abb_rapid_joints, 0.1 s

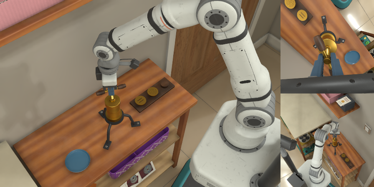R joints -18 22 110 0 48 161, 524 148 272, 0 0 -100, -61 80 0, 15. Torso joints 528. Base. Camera 55 685 1221, 32 -49 -81, -84 -55 1
MoveAbsJ [-17.8,22.1,109.7,-0.2,48.1,160.6], vmax, fine, tool0;
g_MoveTo 15.4;
Set_torso [527.5];
Set_base [0.0,0.0,0.0];

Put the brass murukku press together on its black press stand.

MoveAbsJ [-17.8,22.1,109.8,-0.2,48.1,167.5], vmax, fine, tool0;
g_MoveTo 36.4;
Set_base [-0.2,0.0,0.0];
